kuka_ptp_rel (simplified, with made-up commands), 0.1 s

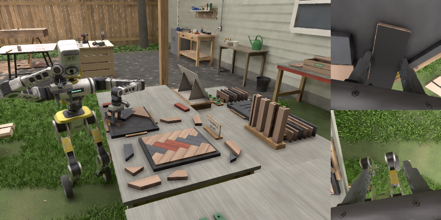R joints 121 35 -84 97 -60 109 -111, 382 -130 237, 0 0 -100, 0 -100 0, 60. L joints 89 52 -82 115 -83 91 88, 388 171 36, -3 -12 -99, 41 -91 10, 48. Torso joints 276. Base. Camera 1749 -355 749, -75 52 -41, 57 82 -1

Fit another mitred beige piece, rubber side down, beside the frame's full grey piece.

L: PTP_REL {A1 -0.08, A2 0.04, A3 0.03, A4 -0.16, A5 0.17, A6 -0.02, A7 -0.20}
L: GRIP(38.2)
